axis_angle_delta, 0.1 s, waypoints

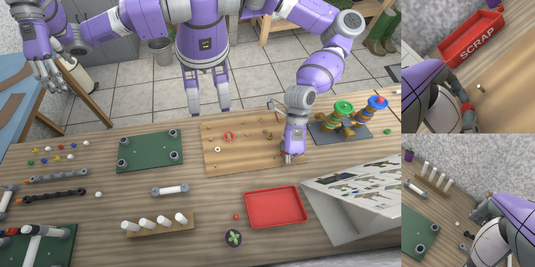R 295 -437 317, 0 0 -100, 100 0 0, 96, tips 15 -12 123, 21 106 124, 4 106 125, -13 107 122. L 526 204 0, 0 0 -100, -98 18 0, 5, tips 19 -32 106, 18 -60 108, 6 -45 62, -10 -43 55. Base. Camera 791 -78 663, -53 -1 -85, 14 99 -9

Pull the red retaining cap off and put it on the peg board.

right position: -0.1 0.1 0.0; rotation: -0.92 -0.33 -0.20 0.2
left position: 0.0 0.0 0.1; rotation: 0.03 0.19 0.98 0.7; gripper: 1.0; thumb: 0.0 0.4 0.0; index: 0.0 -0.2 0.0; middle: 0.0 0.0 0.0; ring: 0.0 0.0 0.0
base: 0.0 0.0 0.0
